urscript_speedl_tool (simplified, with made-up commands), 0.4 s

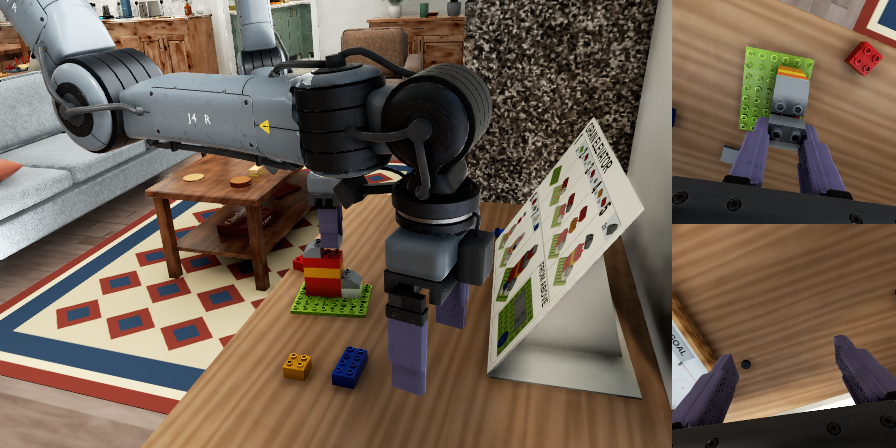R 71 308 407, 0 100 0, 50 0 86, 94. L -27 397 828, 0 100 0, 18 0 98, 31. Base. Camera 1266, -2 41 91, 100 5 0

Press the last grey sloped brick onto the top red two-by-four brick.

right: speedl(in_tool([0.000, 0.000, 0.000, 0.00, 0.00, 0.00]), a=5)
right: rq_move(0)
left: speedl(in_tool([0.002, 0.002, 0.032, 0.00, 0.00, 0.00]), a=5)
left: rq_move(254)
set_base([0.000, 0.000, 0.000])
